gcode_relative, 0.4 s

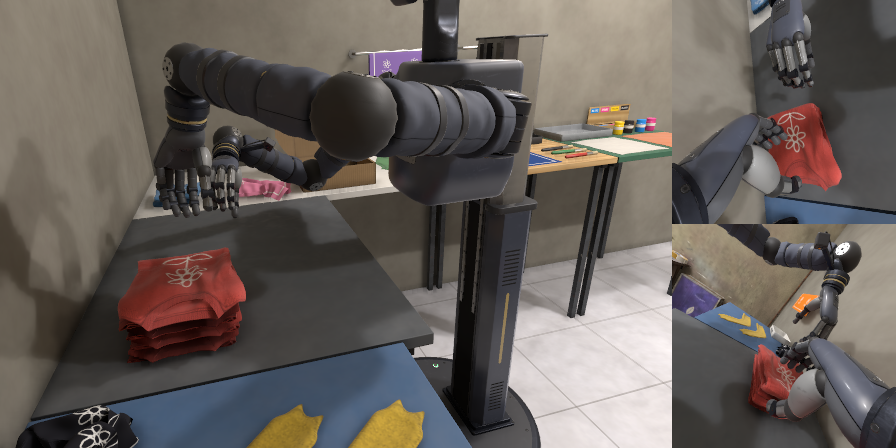R 500 -45 156, 6 53 -85, 14 83 53, 59, tips 15 10 124, 21 84 126, 4 84 125, -13 84 121, -28 87 109. L 549 121 223, -4 37 -93, -42 84 35, 60, tips 15 -9 125, 21 -84 125, 4 -84 125, -13 -84 121, -27 -87 110. Base. Camera 484 847 457, -21 -90 -38, -97 25 -5

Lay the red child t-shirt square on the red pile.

T1 G91 G1 X-26.0 Y-24.0 Z14.0 A-4.5 B1.2 C-5.4 S59.5
T2 G91 G1 X-41.5 Y46.4 Z3.8 A-6.2 B-1.7 C7.2 S59.8
